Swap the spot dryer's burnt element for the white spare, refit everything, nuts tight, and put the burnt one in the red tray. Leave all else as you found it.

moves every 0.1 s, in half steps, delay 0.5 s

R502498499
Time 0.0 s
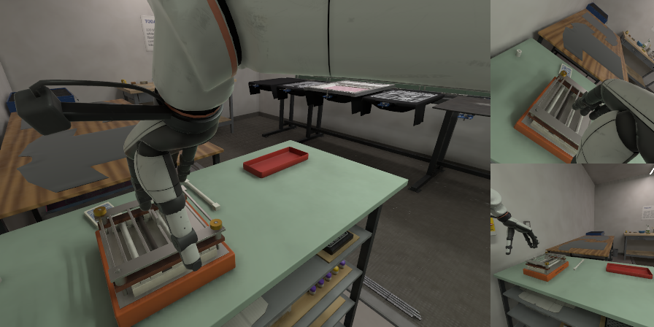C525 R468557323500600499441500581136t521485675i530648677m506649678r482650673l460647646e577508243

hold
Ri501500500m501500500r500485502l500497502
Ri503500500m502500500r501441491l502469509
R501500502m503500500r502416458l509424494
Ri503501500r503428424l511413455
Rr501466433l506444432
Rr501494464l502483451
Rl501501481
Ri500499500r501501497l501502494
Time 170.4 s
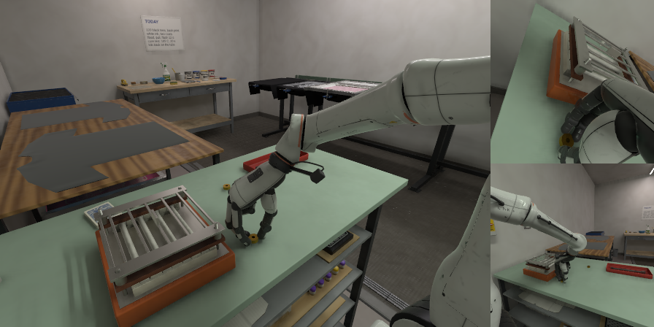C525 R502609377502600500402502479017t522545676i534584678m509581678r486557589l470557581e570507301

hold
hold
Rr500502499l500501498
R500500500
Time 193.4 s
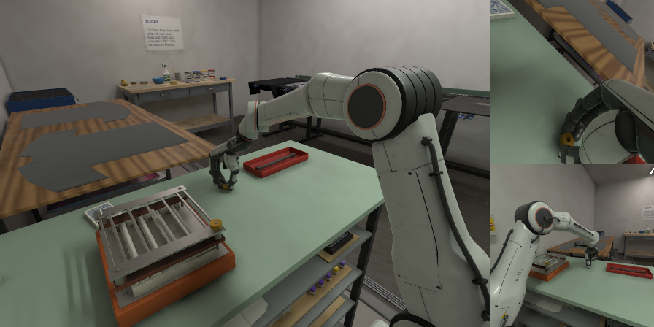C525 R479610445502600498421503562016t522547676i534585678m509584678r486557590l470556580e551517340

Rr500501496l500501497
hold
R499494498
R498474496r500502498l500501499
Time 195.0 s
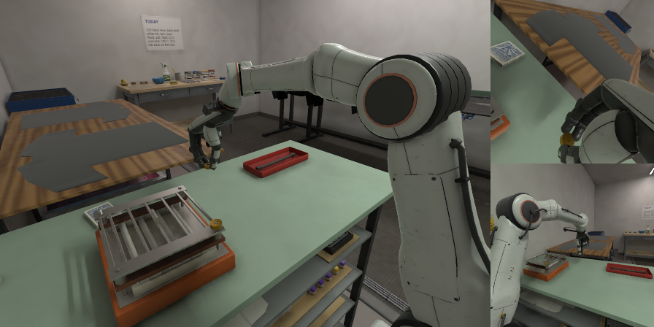C525 R463581428502600498420502560016t522547677i534585678m509583678r486560580l469560572e551513329

R430480424498496501500
R431482425
R428482424
R430480424501496502500t500513496r499501499
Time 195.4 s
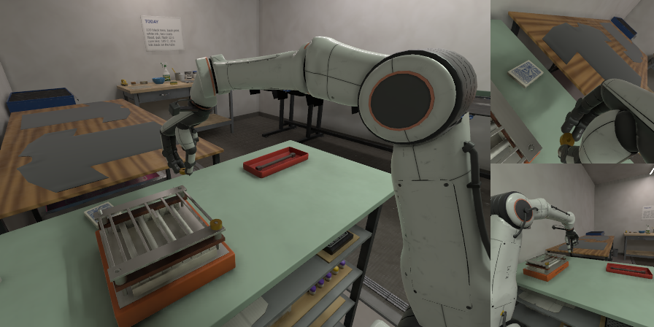C525 R449578414502600498419503559016t522547677i534585678m509583678r486560580l469560572e550512325

R431478425
R431480427499496503500
R432486429
R442504436
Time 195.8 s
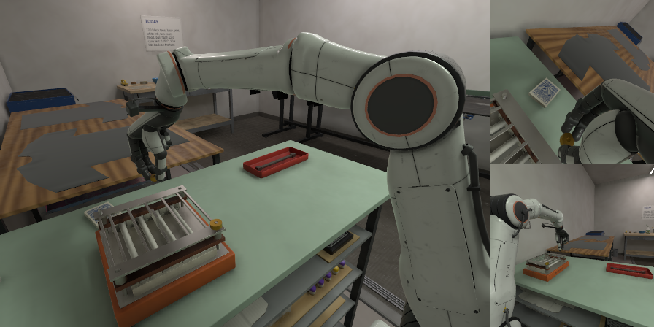C525 R432574395503600498418503558016t522547677i534585678m509583678r486560580l469560572e544513321

R457524451498498501500
R477536473
R494534492
R504520498
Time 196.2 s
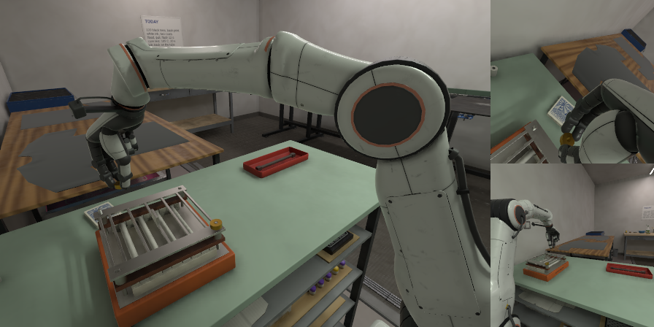C525 R418570381502600498417503556016t522547676i534585678m509583678r485561579l469560572e539514319

hold
R504496500501500502500
R503498501
hold
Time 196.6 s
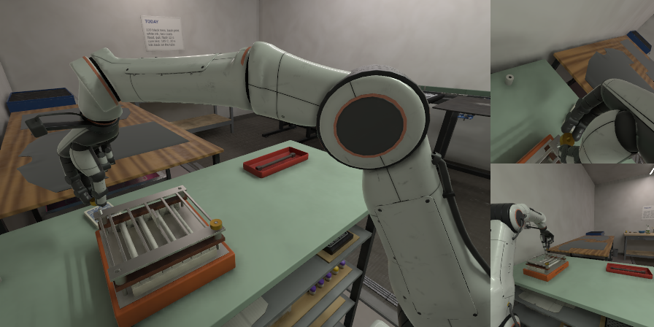C525 R410577372503600498416503555016t522547676i534585678m509583678r485561579l469560572e534516318

hold
hold
R504496500
R505496502
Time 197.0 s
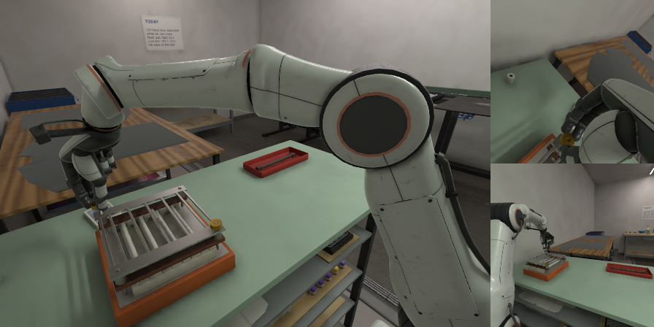C525 R410578372502600498416503555016t522547676i534585678m509583678r485561579l469560572e535516318

hold
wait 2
R504500498
R504504498
R502506499
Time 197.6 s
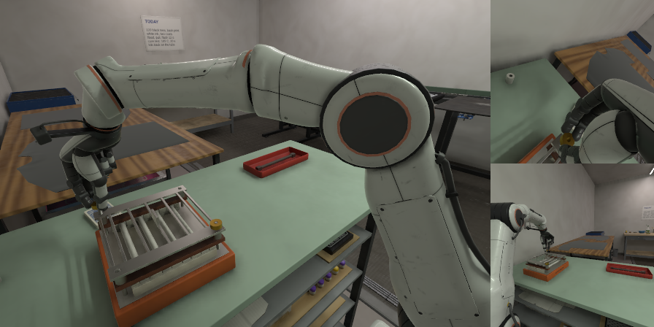C525 R410578372502600498416503555016t522547676i534585678m509583678r485561579l469560572e535515318

R502506499
hold
hold
Rt499512497i499493498r500501500
hold
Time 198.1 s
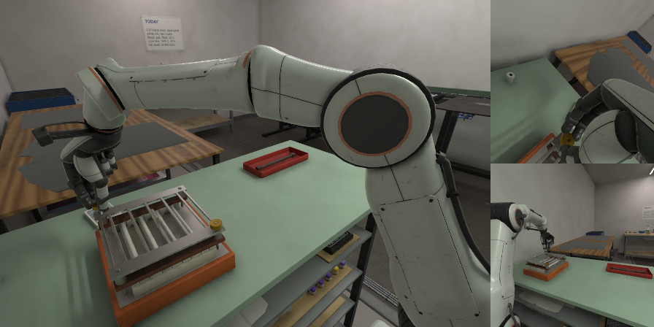C525 R410579372502600498416503555016t522547676i534585678m509583678r485561579l469560572e535515318

R503500501
R503504501
R504508498
R504504498
